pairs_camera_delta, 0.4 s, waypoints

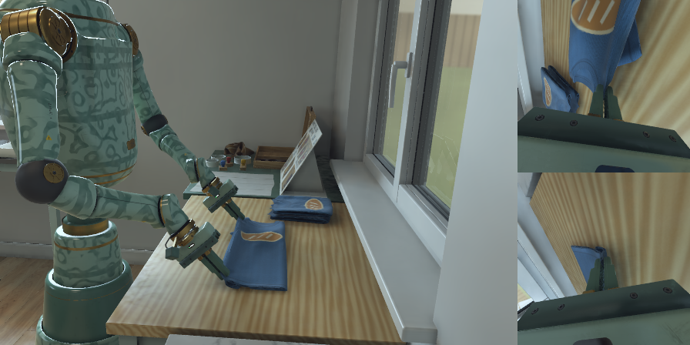R -88 246 1072, 65 74 16, -75 62 22, 4. L -62 148 1443, 65 74 16, -76 62 20, 4. Base. Camera 551, 4 -97 -26

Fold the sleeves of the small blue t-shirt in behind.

R: position x=-12 y=+7 z=+2 rotation rx=-0.1 ry=+0.1 rz=-0.9 grip=-2 | L: position x=-13 y=+6 z=+3 grip=-4 | base forward=+0 left=+0 turn_left=+0.0
